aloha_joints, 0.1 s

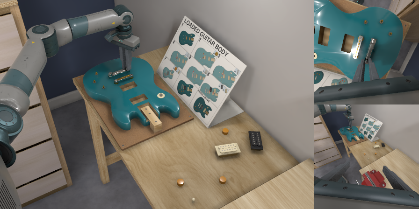R joints 75 37 -37 115 -79 86 -1, 551 -69 368, 14 73 -67, 98 -21 -3, 128. L joints 51 88 -52 60 -90 88 -154, 396 857 87, 0 0 -100, -81 59 0, 15. Torso joints 695. Base. Camera 491 -440 1101, 2 72 -70, 100 -4 -1
[0.882, 1.541, -0.914, 1.050, -1.566, 1.533, -2.696, 0.12, 1.313, 0.643, -0.651, 1.999, -1.384, 1.508, -0.018, 1.00, 0.695, 0.000, 0.000, 0.000]

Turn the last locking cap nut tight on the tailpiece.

[0.882, 1.543, -0.915, 1.055, -1.573, 1.530, -2.692, 0.19, 1.312, 0.643, -0.651, 1.999, -1.384, 1.508, -0.018, 1.00, 0.695, 0.000, 0.000, 0.000]
